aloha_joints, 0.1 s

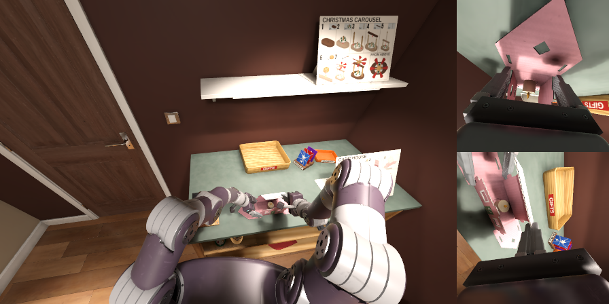R joints 29 13 57 107 140 47 -87, 443 -278 169, 75 13 -65, 64 10 76, 2. L joints -28 52 73 18 76 34 -119, 457 -157 20, 10 -66 -75, 99 14 0, 86. Torso joints 802. Base. Camera 22 1 863, 73 2 -68, 2 -100 0
[-0.487, 0.909, 1.277, 0.313, 1.334, 0.586, -2.083, 0.92, 0.498, 0.225, 0.988, 1.870, 2.437, 0.815, -1.511, 0.02, 0.802, 0.000, 0.000, 0.000]

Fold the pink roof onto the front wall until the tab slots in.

[-0.493, 0.935, 1.267, 0.311, 1.329, 0.572, -2.081, 0.91, 0.456, 0.233, 0.931, 1.856, 2.425, 0.728, -1.437, 0.04, 0.801, 0.000, 0.000, 0.000]
